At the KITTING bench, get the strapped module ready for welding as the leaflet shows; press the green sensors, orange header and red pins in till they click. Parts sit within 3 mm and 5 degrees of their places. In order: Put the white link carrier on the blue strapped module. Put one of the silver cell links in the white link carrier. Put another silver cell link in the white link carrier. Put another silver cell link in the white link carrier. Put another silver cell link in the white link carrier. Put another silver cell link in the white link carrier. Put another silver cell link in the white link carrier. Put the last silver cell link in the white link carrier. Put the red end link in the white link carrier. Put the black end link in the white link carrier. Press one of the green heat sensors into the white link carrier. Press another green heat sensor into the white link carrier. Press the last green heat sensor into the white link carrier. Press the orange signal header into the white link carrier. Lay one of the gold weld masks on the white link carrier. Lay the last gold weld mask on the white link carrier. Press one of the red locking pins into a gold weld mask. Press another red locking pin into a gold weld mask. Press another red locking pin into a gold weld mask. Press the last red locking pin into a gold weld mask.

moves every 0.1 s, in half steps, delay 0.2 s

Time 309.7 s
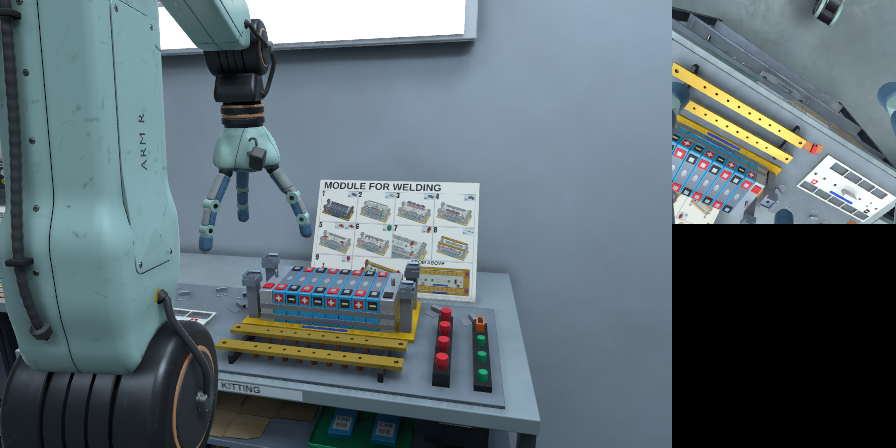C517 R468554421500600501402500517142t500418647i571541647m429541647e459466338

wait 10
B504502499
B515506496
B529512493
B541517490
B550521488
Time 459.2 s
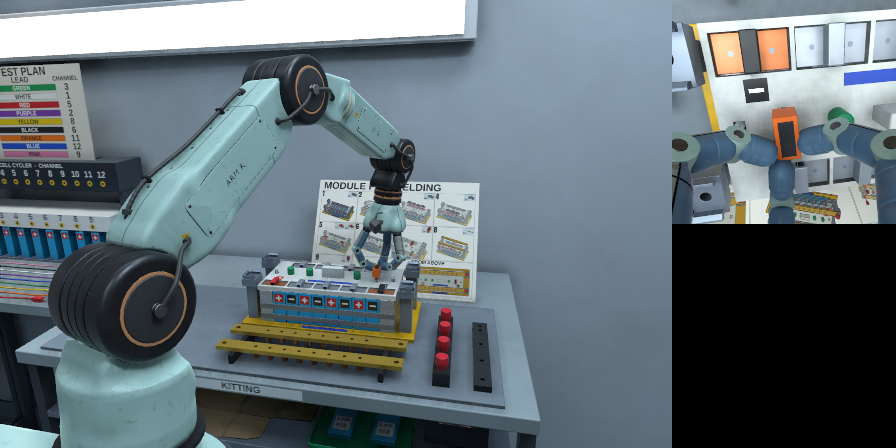C517 R522604498490599496434496575011t500486630i518508635m493502629e481506437

R502512500i475483472m507501498
R500512500
R500510500
R500512500i474484472m505500498
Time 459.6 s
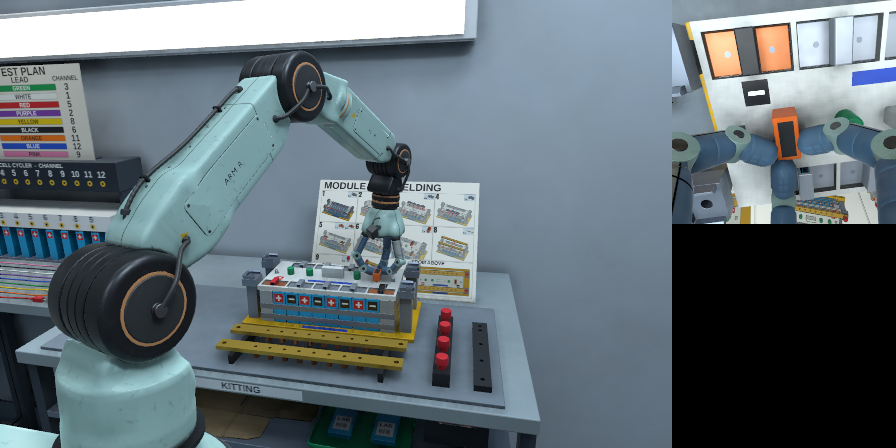C517 R523606498493600497436498577011t500486630i519508635m494504630e480505437

R500516500
R500518500t501511494i474484472
R500522500
R500524500t501511495i473483472m503498499
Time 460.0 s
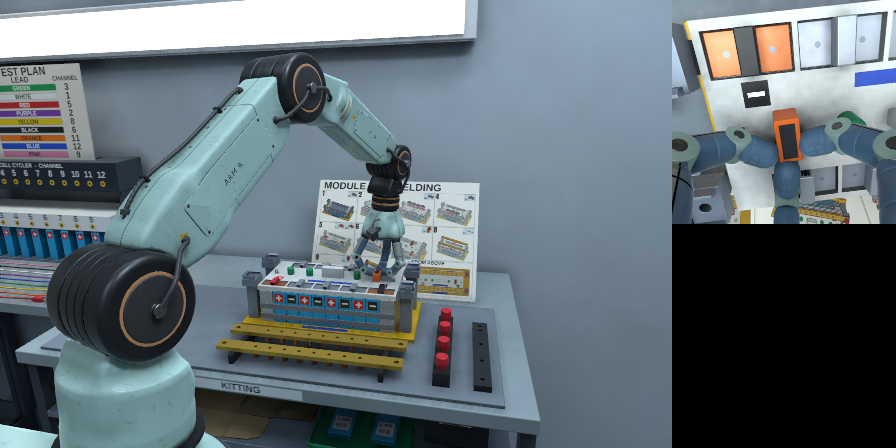C517 R523607498493600497436498577012t500487629i519509634m495506630e480506437

R502500502t500511495i474487481m510491487
R500500502
hold
hold
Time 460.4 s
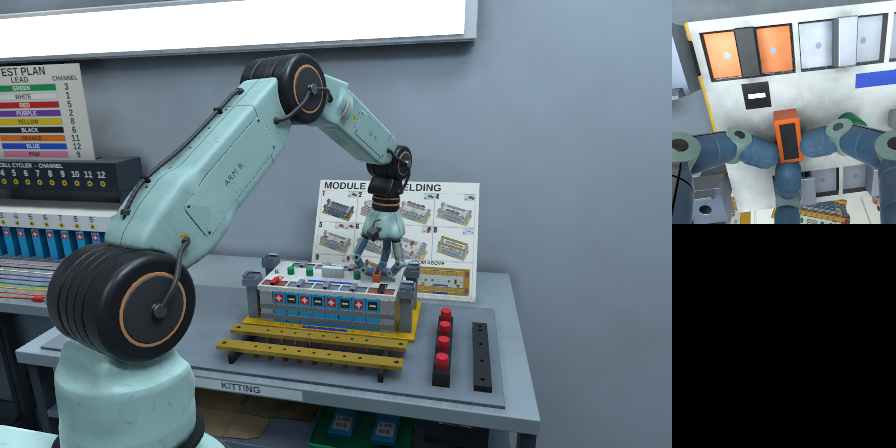C517 R523607498492600497436498577012t500487629i519509634m495506630e480506437

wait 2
R498500502
R498496502
Rt500511493i474486479m510492488
hold
R500498500
hold
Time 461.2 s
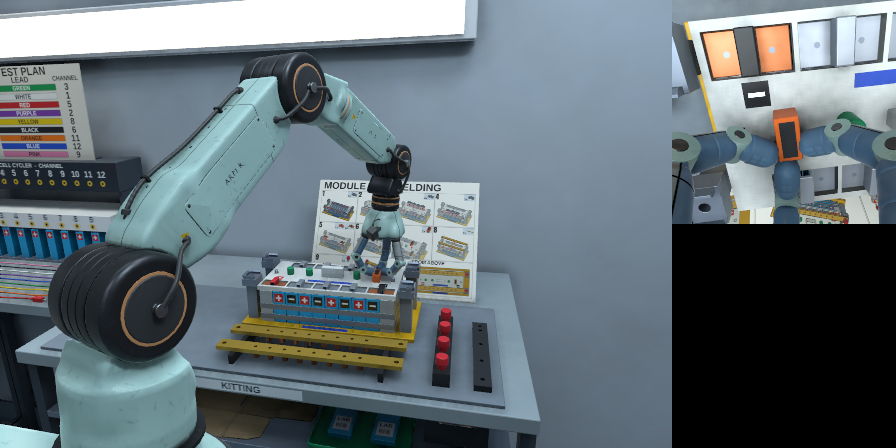C517 R523606498493600497435498576011t500487630i518509635m495506629e480505437

Rt500509494i480489485m508494492
Rt500503498i492496496m503498498
Rt500499500i501500500m499501500
Rt500497500i503502500m497502500
Rt500494500i504503499m495503500
Rt500492501i504504498m488506502
Rt500494502i501501498m489505502
Ri499500499m491503502
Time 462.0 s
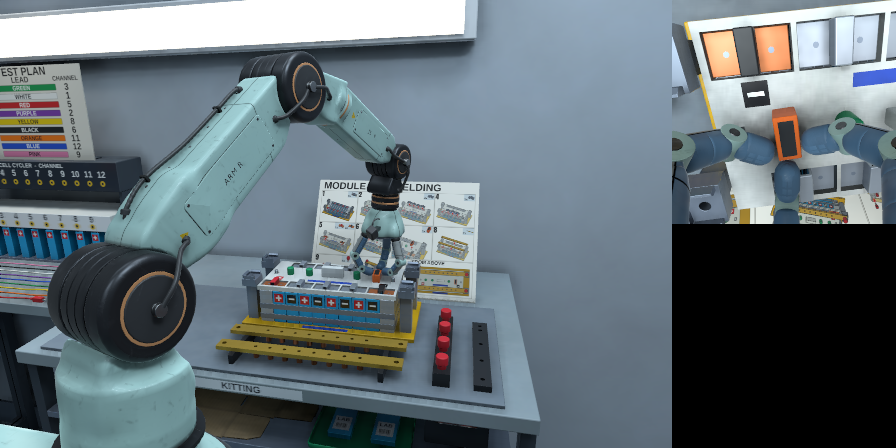C517 R522606498493600497436498577019t500482630i521511635m491508630e480505437

Ri498499499
Rt500499501m498500501
R500498500m499500501
R500490500i499500500
R500476500
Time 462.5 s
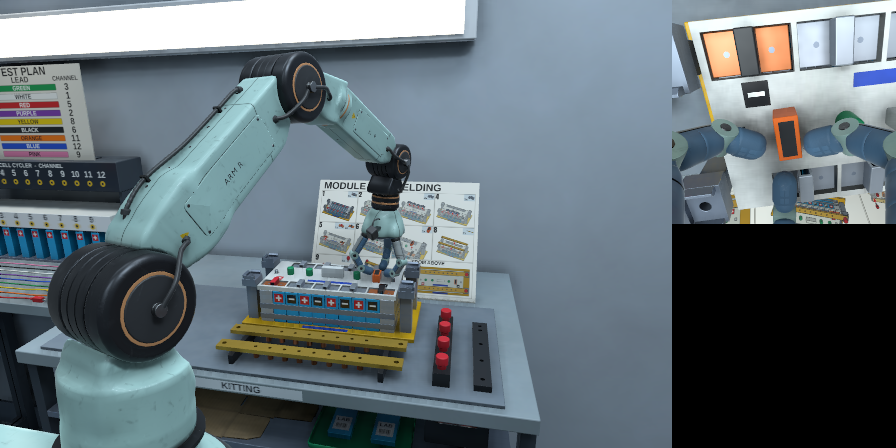C517 R523606498493600497436498577030t500477632i521512633m481511632e480505437

R500460500
R500450500
R500454500
R500468500
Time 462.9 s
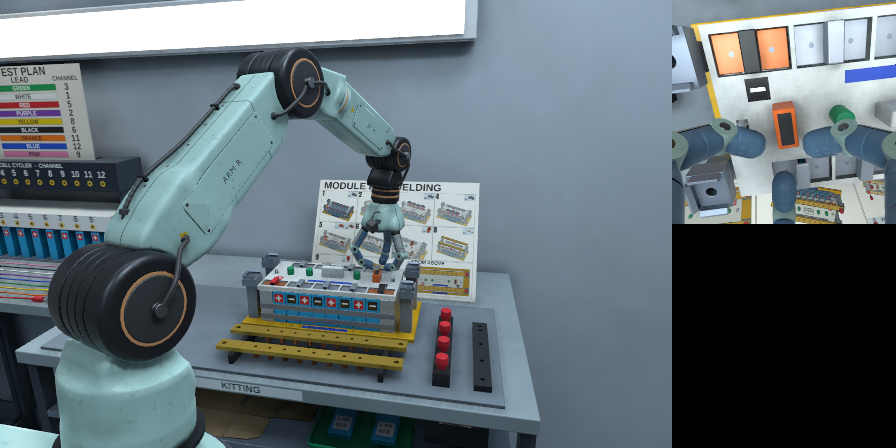C517 R523601498493600497436498577030t500477633i520512633m481511633e479503436

R500486500
R500496500
hold
hold
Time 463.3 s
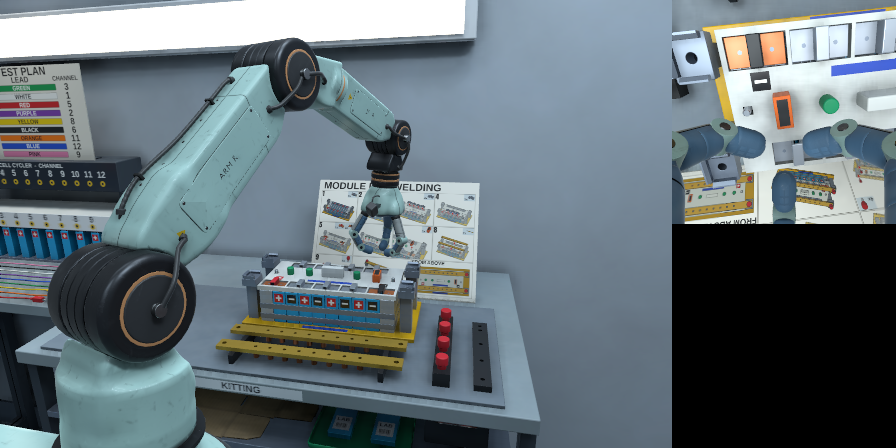C517 R522594498493600497436498577030t500477633i520512633m481511633e478501434

Rt500498502i502501502m498501502
Rt500486510i512507510m487507510
Rt500466516i531518516m468518516
Rt500452512i544525512m456525512
Rt500456503i538522503m461522503
hold
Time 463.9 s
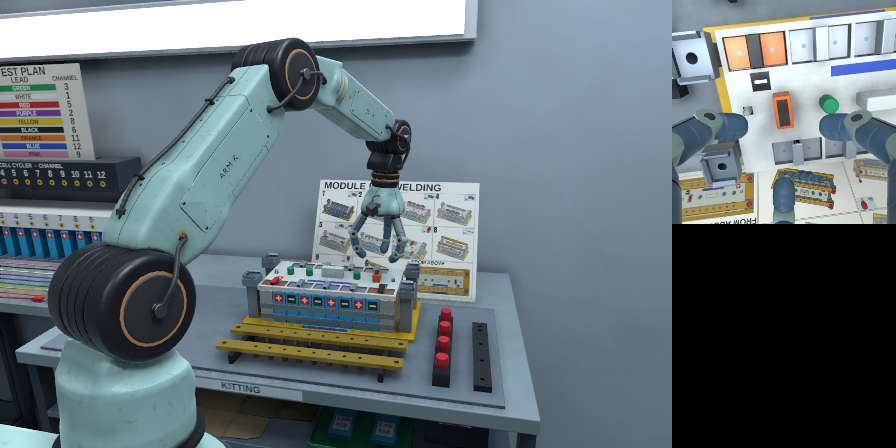C517 R522594498493600497436498577076t500454647i540523647m460523647e478501434

hold
Rm497502499
hold
Rt500501500i499500500m501500500
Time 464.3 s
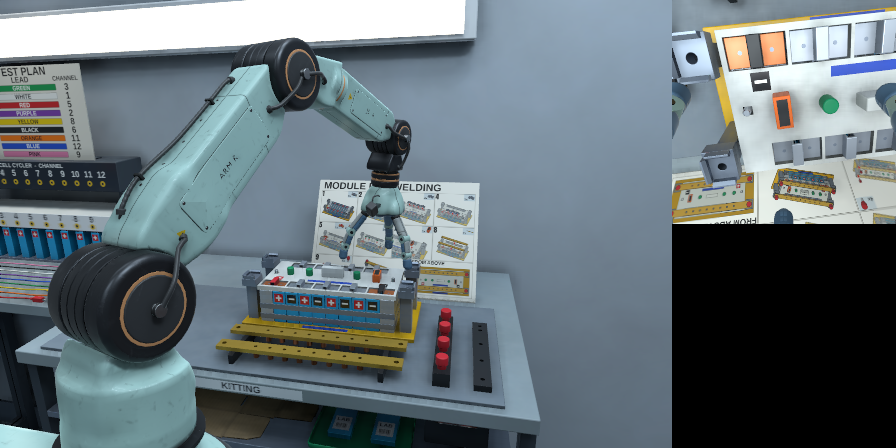C517 R522594498493600497436498577142t500418646i570540647m429541646e478501434

R498494498500502498500t500514500i489494500m511494500
R493486494500504498500t500513500
R479480483498514500500t500511500i490494500m510494500
R463476470494528499500t500506500i491494500m510494500
R450478457495540495500t500505500i490494500m510494500
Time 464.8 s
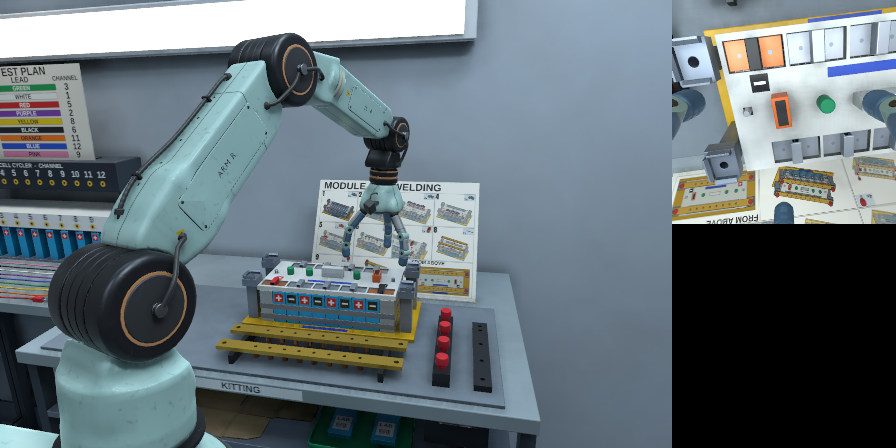C517 R521592497493600497438498578123t500430647i560535647m439535647e477499433

R439486449493548494500t500505500i490494500m510494500
R438498446493550494500t500506500i490495500m510494500
R438510446493550494500t500507500i490494500m510494500
R439520449493548494500t500508500i490494500m510494500
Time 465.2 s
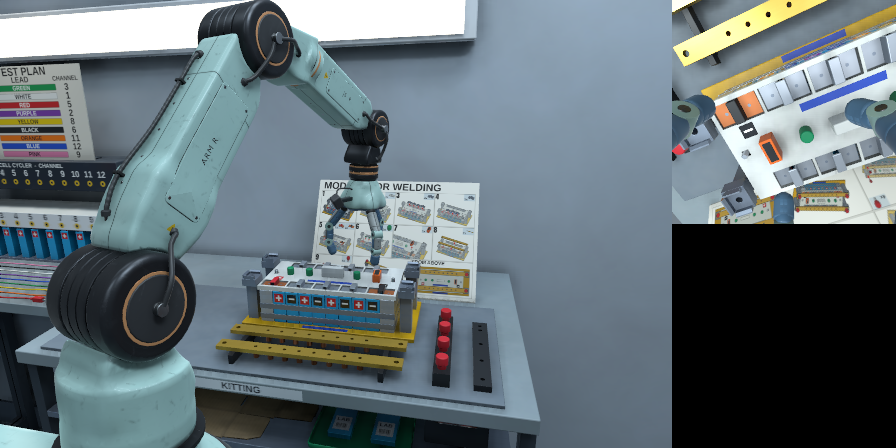C517 R510588487495600495465503594102t500437647i549528647m450528647e470489427

R441530449493548494500t500509500i490494500m510494500
R446542454495544495500t500509500i489494500m511494500
R453554460495538495500t500509500i490494500m511494500
R462564468496530497500t500511500i495497500m505498500
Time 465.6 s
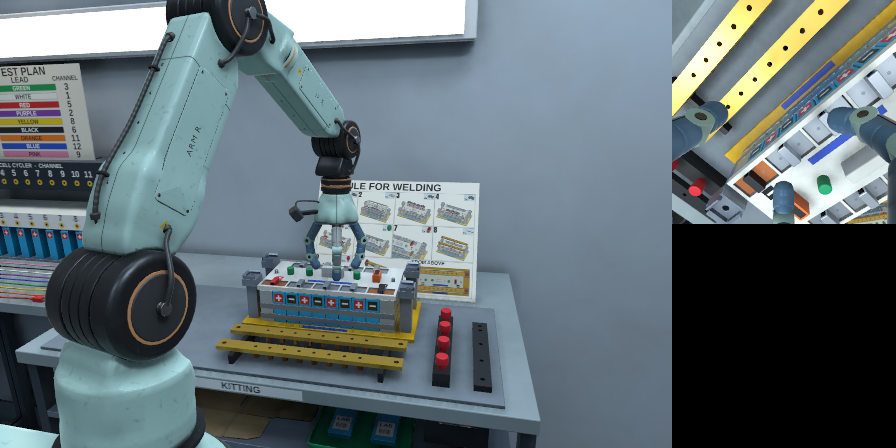C517 R497594476497600492501508600077t500447647i537521647m462521647e462482420

R470572475498524498500t500512500i496498500m504498500
R479574483498516498500t500512500
R486572489498508500500t500503499i493496498m507496498
R493558494t500510497i484491494m517490494
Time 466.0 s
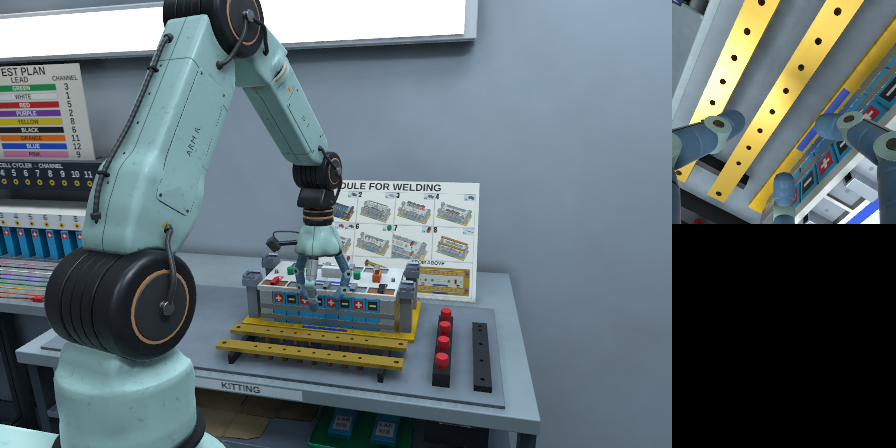C517 R489608470498600491523509597056t500461647i530517647m470517647e460482421

R498538498t500502500i501500500m499500500
R500518498t500502501m495503502
R500508498
R500502500
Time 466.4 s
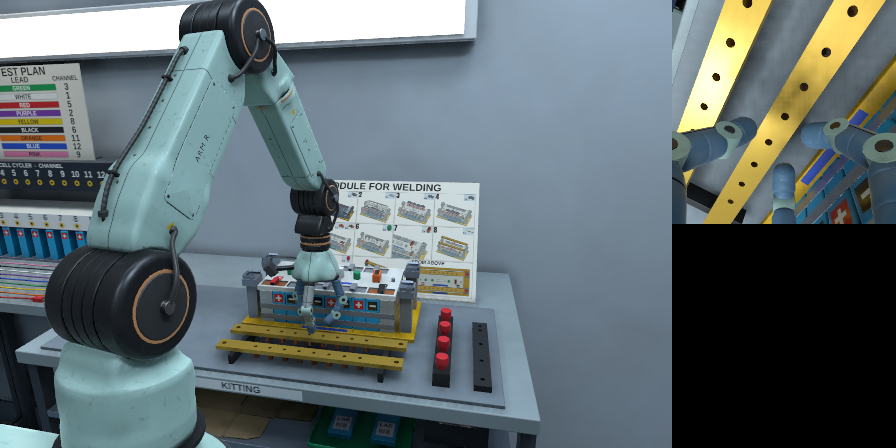C517 R488619469498599490525510596040t500468646i522513645m478513645e463488427

hold
hold
R500506500
R502518500
R502526502
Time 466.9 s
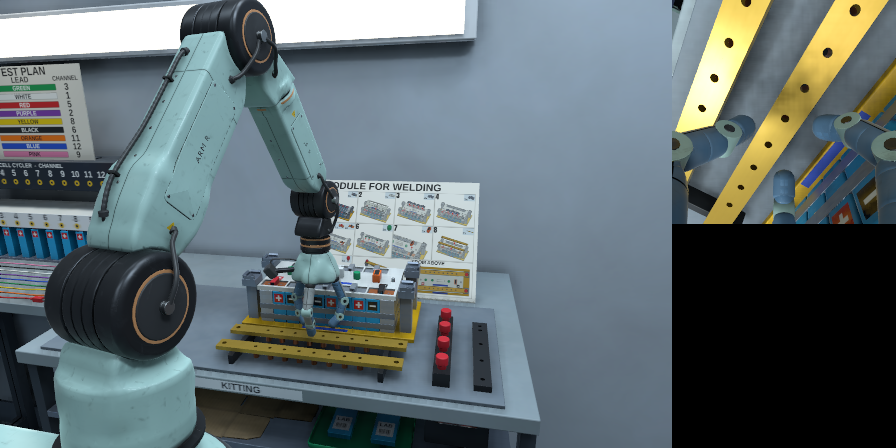C517 R488620468498600490524510596049t500467647i529516647m472516647e463488428

R502528502
R500520500
R500508500
hold
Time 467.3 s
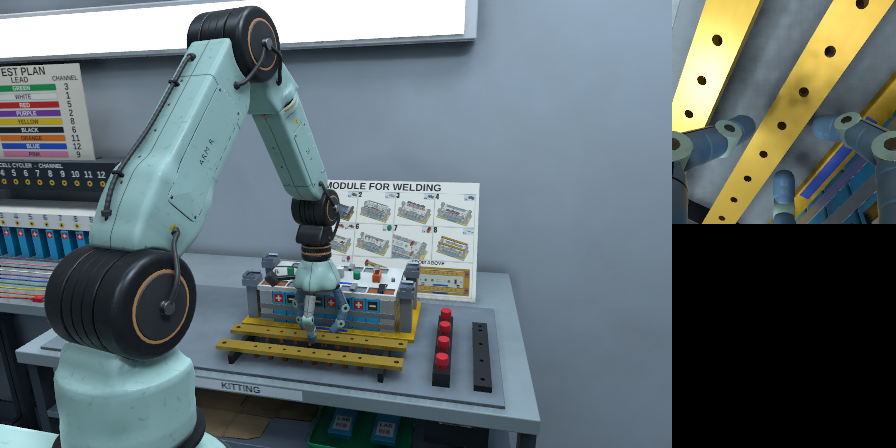C517 R488624469498599490524510596049t500467647i529516647m472516647e465491431

Rt500502500i499500500m501499500
Rt500505500i496498500m505497500
Rt500506500
Rt500501500i496498500m505497500
R500500500i496498500m505497500
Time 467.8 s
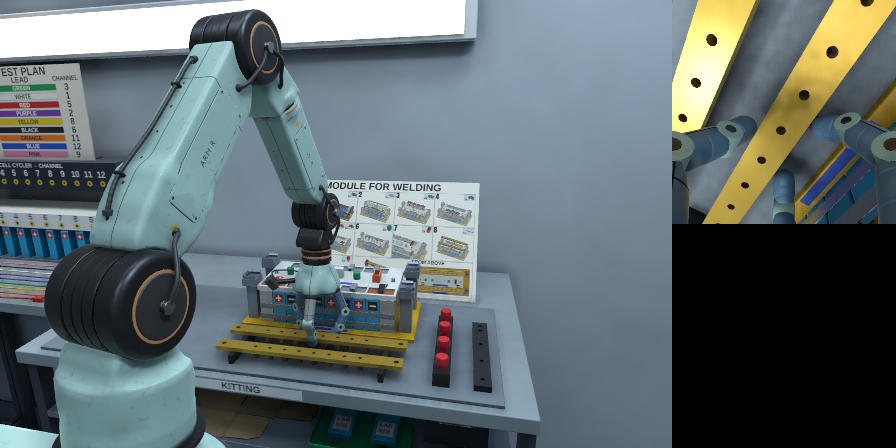C517 R488626469498600490524510596047t500469647i528516647m473516647e465491431

Rt500499499i496498500m505497500
Ri496498500m505497500
Ri496498500m505497500
Ri496498500m505497499
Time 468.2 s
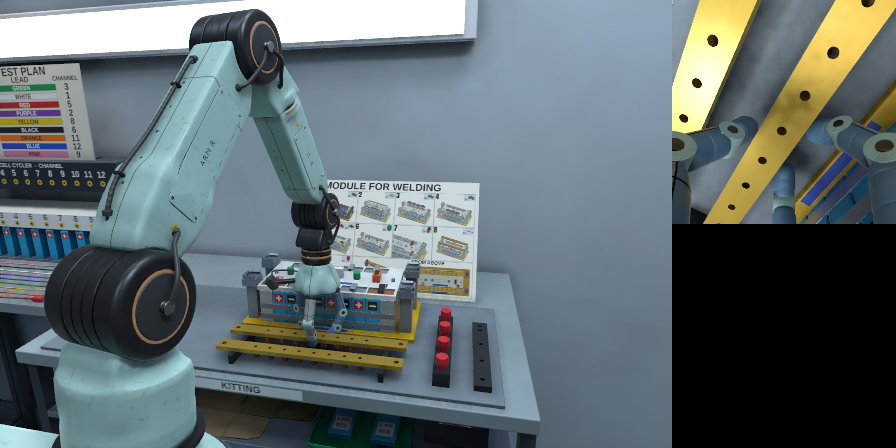C517 R488625469498600490524510596038t500469647i523513647m479512647e465491431

Ri496497500m506496499
Ri496497500m501499499
Ri495497500
Ri499499499m502498499
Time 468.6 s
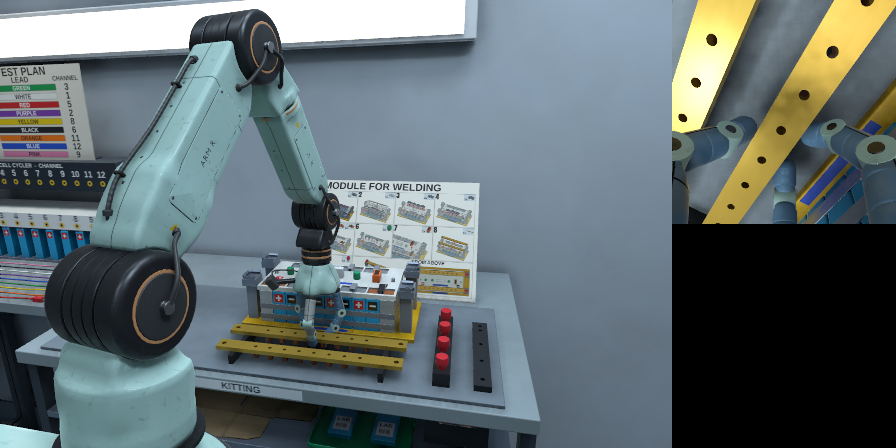C517 R488625469498600490524510596033t500468647i519511647m483511647e465491431

Rt500511497i487492493m515490493
Rt500521492i477485484m526484484
Rt500526488i471482478m530481477
Ri478484482m522483480
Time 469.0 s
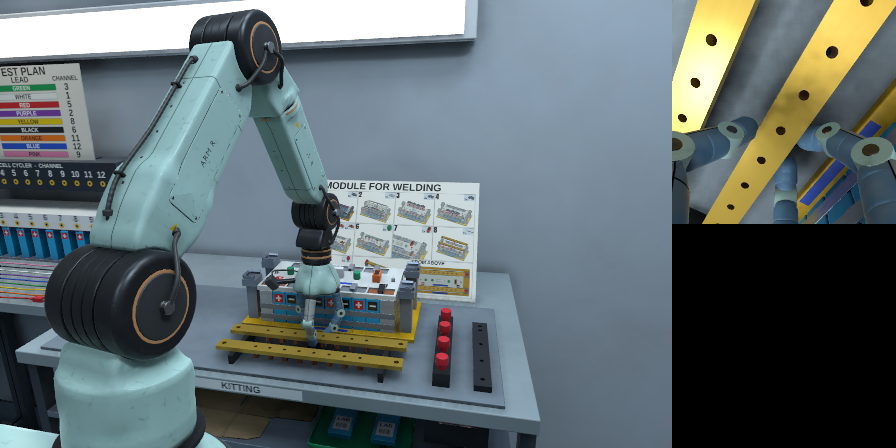C517 R488626469498600490524510596024t500470646i512510645m489510645e465491431

Rt500527488i480484484m520483482
hold
Rm520483483
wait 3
R500488500
R500472500
R502446502
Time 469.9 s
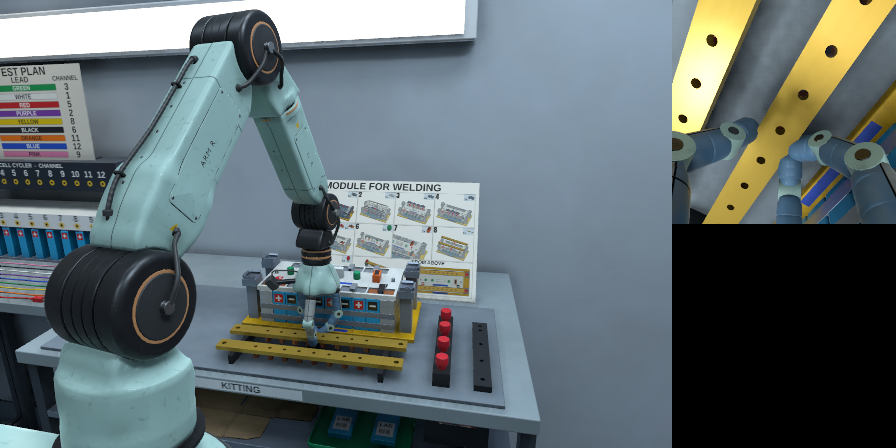C517 R488626469498600490524510596017t500471646i506508643m495508643e465491431

R502422509
R504408519
R506408530
R511416545498500500500
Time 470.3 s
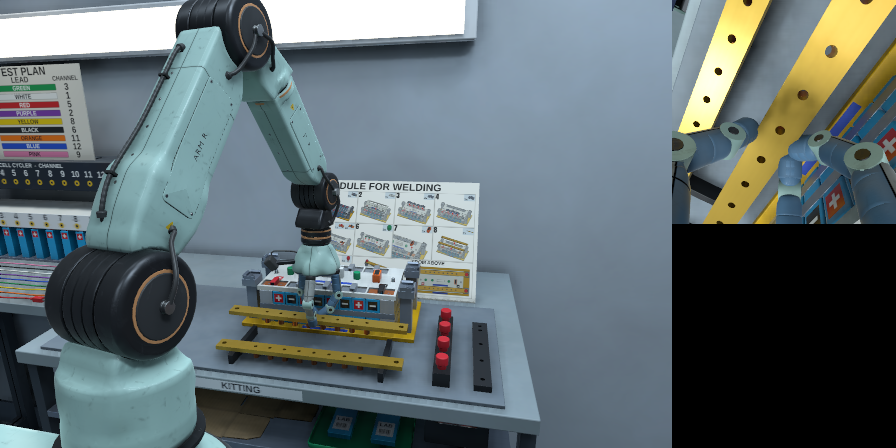C517 R488613470498600491524509597017t500471646i506508643m495508643e462486426

R514426560
R518440573496500501500
R520456580
R523470586498500502500
